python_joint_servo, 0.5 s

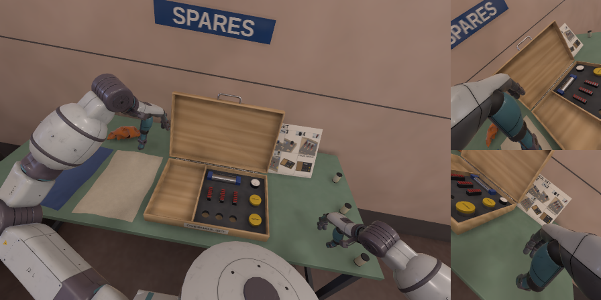R joints 99 98 -55 138 77 -61 36, 541 -382 119, 1 -1 -100, 98 18 1, 53, tips 21 21 154, 30 95 155, 6 95 154. L joints 134 69 -57 105 92 -92 18, 680 378 381, 1 0 -100, -94 33 -1, 119, tips 21 14 152, 30 -130 154, 6 -130 154. Torso joints 277. Base. Camera 62 102 928, 74 0 -67, 11 -98 13
right.servo_j([1.719, 1.709, -0.960, 2.415, 1.336, -1.064, 0.633])
right.gripper.move(0.053)
right.move_thumb(0.021, 0.021, 0.154)
right.move_index(0.030, 0.095, 0.155)
right.move_middle(0.006, 0.095, 0.154)
left.servo_j([2.333, 1.199, -1.000, 1.836, 1.600, -1.601, 0.318])
left.gripper.move(0.119)
left.move_thumb(0.021, 0.014, 0.152)
left.move_index(0.030, -0.130, 0.154)
left.move_middle(0.006, -0.130, 0.154)
torso.move(0.277)
base.move(0.000, 0.000, 0.000)

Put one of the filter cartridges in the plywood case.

right.servo_j([1.734, 1.932, -1.078, 2.266, 1.623, -0.859, 0.169])
right.gripper.move(0.054)
right.move_thumb(0.021, 0.021, 0.153)
right.move_index(0.030, 0.094, 0.154)
right.move_middle(0.006, 0.095, 0.155)
left.servo_j([2.333, 1.198, -1.000, 1.837, 1.599, -1.601, 0.319])
left.move_thumb(0.022, 0.014, 0.152)
